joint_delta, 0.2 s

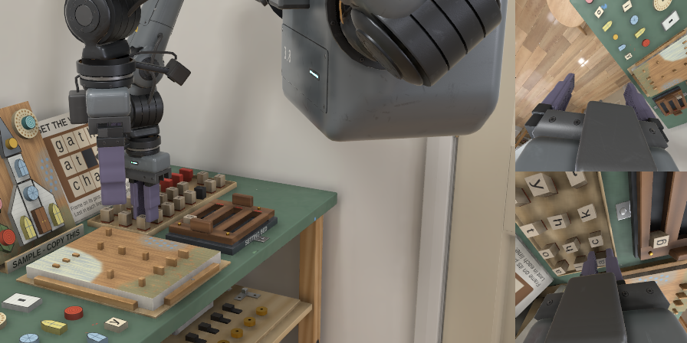R joints -39 114 -23 110 -24 0 -113, 258 -544 36, 0 0 -100, -73 68 1, 20. L joints 138 -6 -122 119 -35 26 -146, 317 -46 268, 0 0 -100, 0 -100 0, 94. Torso joints 591. Base. Camera 319 927 587, -18 -94 -31, -98 19 0

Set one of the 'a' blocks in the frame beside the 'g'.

R497498503499499499499481 B500500500
